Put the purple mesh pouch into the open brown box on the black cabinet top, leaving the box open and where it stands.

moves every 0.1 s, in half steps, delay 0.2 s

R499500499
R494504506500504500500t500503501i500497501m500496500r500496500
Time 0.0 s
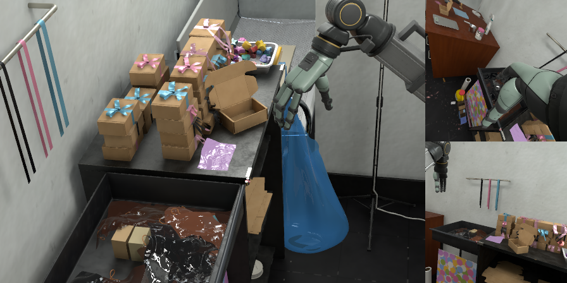C535 R533712572500600500415500448096t515488623i521606624m504606625r487607622e573678588

R488510514500512500500t500507501i500493501m500493500r500493500
R480520528500524500500t500510501i500490501m500490500r500490500
R471530539500536500500t500511500i500489500m500489500r500490500
R464538549500544500500t500511500i500490500m500489500r500489500
R461540555500550500500t500507501i500497500m500498500r500494500
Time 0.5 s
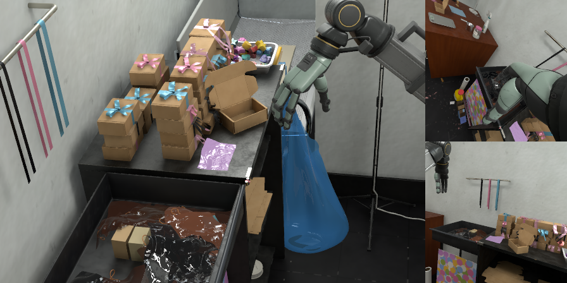C535 R530714576500600500410500456083t515498624i521595626m504596625r488597622e572680589

R458542557500552500500t501523500i500488501m500493500r500495500
R458542557501552501500t500502500i500498500m500498500r500499500
R457542556501552501500t500508500i500495500m500496500r500498500
R458544557501552501500t499490499i500504499
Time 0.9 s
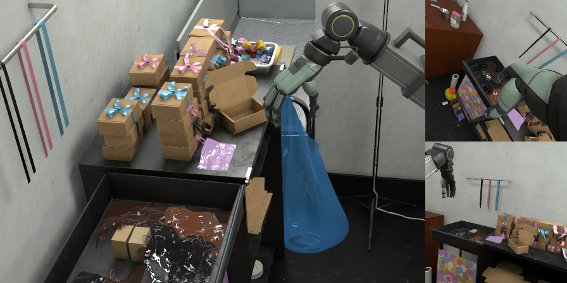C535 R524721585500600499401500483056t516515625i521585626m504588625r488589622e570686591

R458544557501552499500
R458544557501552499500
R457542556501552501500
R458542557501552501500
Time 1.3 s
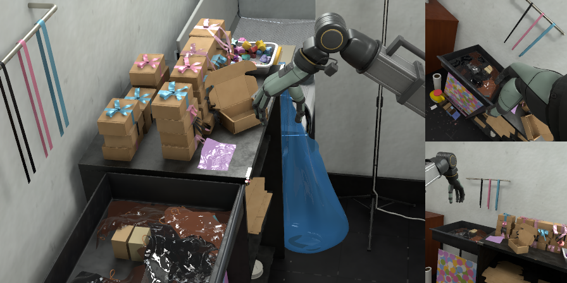C535 R517728594501600499401501511067t515506624i521588625m504588625r488588622e565691592

R460542556501552501500
R460544556500552500500
R458544557500552500500
R457544556501552501500
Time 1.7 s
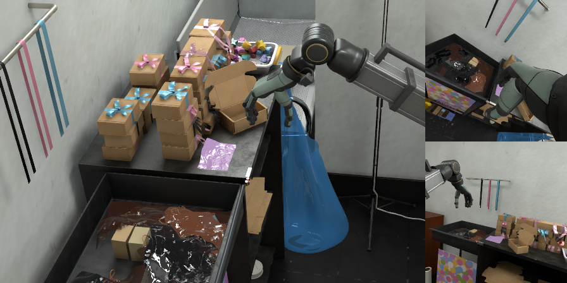C535 R511735603500600499408500539068t515505624i521588625m504588625r488588622e559697593

R458542557503552500500
R458542557503552500500
R458542557501552499500
R460542556500552500500
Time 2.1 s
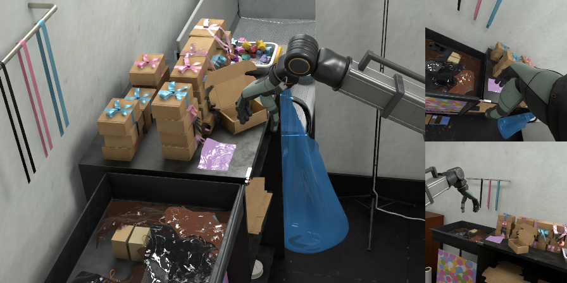C535 R505741611500600500421500561068t515505624i521588625m504588625r488588622e550702595

R460542553500552500500
R464538549501550501500
R467536543503550500500
R470532541501552499500
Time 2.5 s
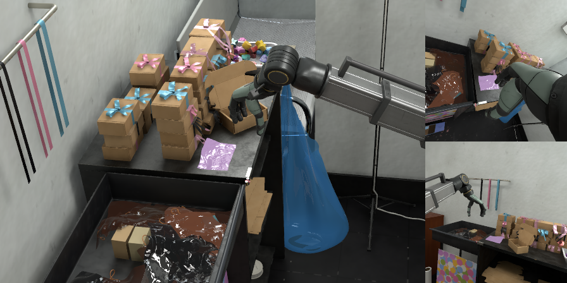C535 R498749621500600499444501583068t515505624i521588625m504588625r488588622e540707597

R473532538501552499500
R473532538500552500500
R465544548500550500500
R454562562500546500500
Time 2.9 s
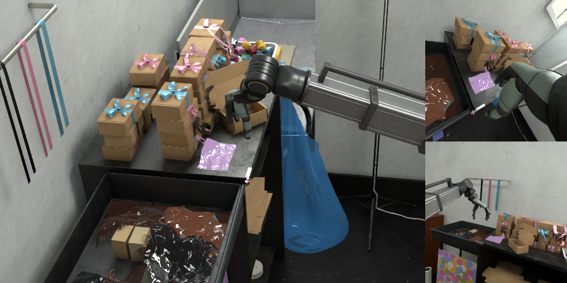C535 R494754627500600500466500594068t515505624i521588625m504588625r488588622e529712599

R444578577501546499500
R441588580501546499500
R445584576500546500500
R454576564501542501500
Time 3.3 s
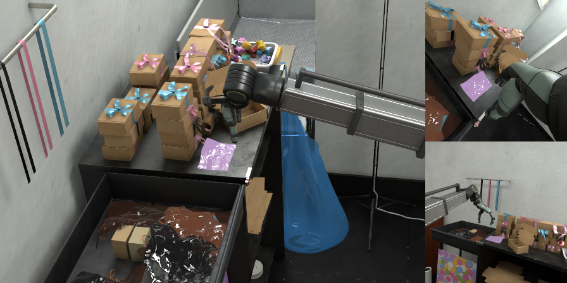C535 R487763637500600500492500600068t515505624i521588625m504588625r488588622e515720607

R464560552501536501500
R472548541501530501500
R480532525500520500500
hold
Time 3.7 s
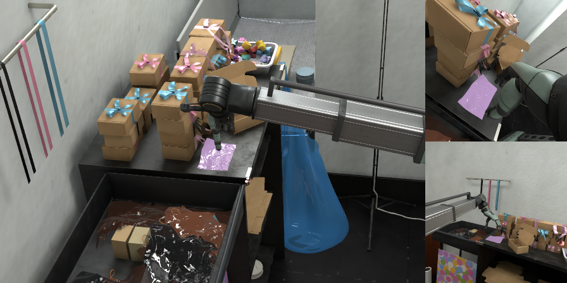C535 R480775647500600500515500599068t515505624i521588625m504588625r488588622e503730615

R496506504
hold
hold
hold
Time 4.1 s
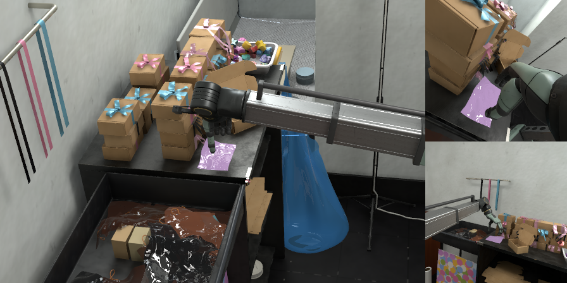C535 R478779650500600500522500598068t515505624i521588625m504588625r488588622e500732617

hold
hold
R500498497
R500496497
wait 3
R499502499
R499514501
R497528503
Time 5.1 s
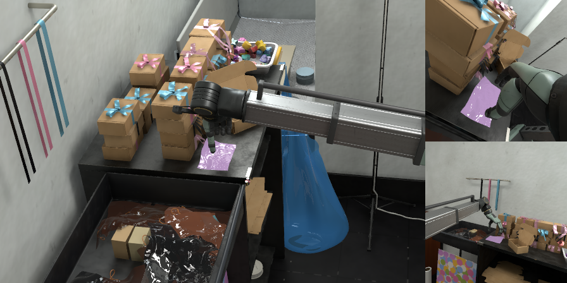C535 R478778650500600500522500598068t515505624i521588625m504588625r488588622e500731616

R499544504500502500500
R499554504
R499556504
R497550503
